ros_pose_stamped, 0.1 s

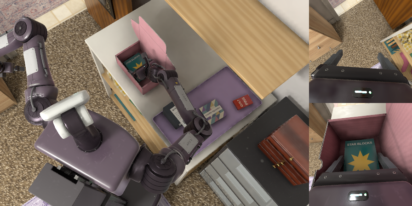R 565 147 22, 31 66 -68, 91 -42 0, 104. L 217 687 93, 34 25 -90, 47 -88 -7, 110. Base. Camera -39 -274 1312, 33 18 -93, 47 -88 0
right_pose: {position: {x: 0.5649, y: 0.1467, z: 0.0225}, orientation: {x: -0.773, y: -0.492, z: -0.338, w: 0.214}}
right_gripper: {position: 0.1045}
left_pose: {position: {x: 0.2167, y: 0.6869, z: 0.0929}, orientation: {x: -0.948, y: -0.230, z: -0.202, w: 0.085}}
left_gripper: {position: 0.1100}
base: {forward: 0.0000, left: 0.0000, turn_left: 0.000}

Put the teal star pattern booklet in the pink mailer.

right_pose: {position: {x: 0.5638, y: 0.1465, z: 0.0169}, orientation: {x: -0.774, y: -0.492, z: -0.337, w: 0.214}}
right_gripper: {position: 0.1100}
left_pose: {position: {x: 0.2167, y: 0.6868, z: 0.0930}, orientation: {x: -0.948, y: -0.230, z: -0.203, w: 0.085}}
